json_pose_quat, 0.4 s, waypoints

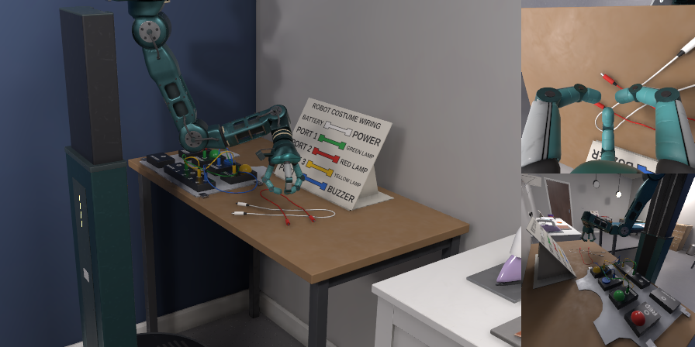R 347 -318 87, -12 -28 -95, 38 87 -30, 24, tips 0 -20 137, 18 10 136, -18 10 137. Base. Camera -753 -1921 825, 50 80 -33, 85 -53 0
{"arm": {"position": [0.347, -0.318, 0.087], "rotation": [0.030, -0.203, -0.967, 0.150], "gripper": 0.024, "thumb": [0.000, -0.020, 0.137], "index": [0.018, 0.010, 0.136], "middle": [-0.018, 0.010, 0.137]}, "base": [0.000, 0.000, 0.000]}

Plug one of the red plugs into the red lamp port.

{"arm": {"position": [0.339, -0.344, 0.001], "rotation": [0.033, -0.224, -0.961, 0.156], "gripper": 0.025, "thumb": [0.000, -0.021, 0.137]}}
